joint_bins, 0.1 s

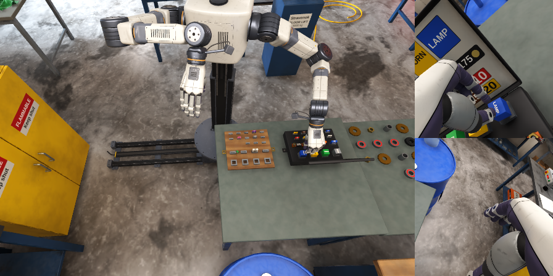R joints 113 18 -84 100 -103 94 -98, 521 18 1381, 0 0 -100, 100 0 0, 96, tips 15 -12 123, 21 106 124, 4 106 125, -13 107 122, -28 104 102. L joints -29 55 20 108 45 -52 20, 424 513 1001, 2 0 -100, -98 -21 -2, 1, tips 15 -35 125, 16 -58 126, 6 -44 74, -10 -40 66, -21 -39 59. Torso joints 892. Base. Camera 1023 181 2019, -48 -14 -86, -21 98 -4

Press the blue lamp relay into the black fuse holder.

128 128 128 128 128 128 128 255 128 128 128 128 128 128 128 128 128 128 128 128 128 128 128 128 128 128 128 128 127 129 2 128 128 128 128 128 128 128 128 128 128 128 128 128 128 128 128 128 128 128
